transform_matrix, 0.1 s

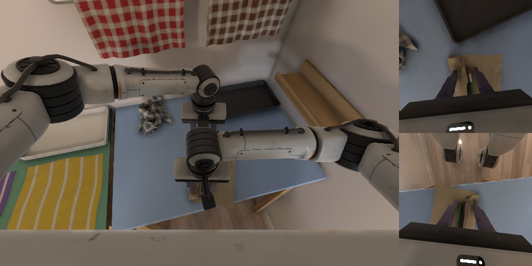R 309 -6 29, 2 0 -100, 2 100 0, 50. L 484 -13 28, -2 0 -100, -3 -100 0, 50. Base. Head 0 56. Camera 141 0 573, 56 0 -83, 0 -100 0
right matrix: -1.000 0.020 0.023 0.309 0.020 1.000 0.000 -0.006 -0.023 0.000 -1.000 0.029; gripper: 0.050
left matrix: 0.999 -0.034 -0.019 0.484 -0.034 -0.999 -0.003 -0.013 -0.018 0.003 -1.000 0.028; gripper: 0.050
base: 0.000 0.000 0.000
head: 0.000 0.976

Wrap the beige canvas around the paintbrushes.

right matrix: -1.000 0.020 0.020 0.309 0.020 1.000 -0.001 -0.014 -0.020 -0.001 -1.000 0.029
left matrix: 0.999 -0.034 -0.017 0.484 -0.034 -0.999 -0.003 -0.021 -0.017 0.004 -1.000 0.028
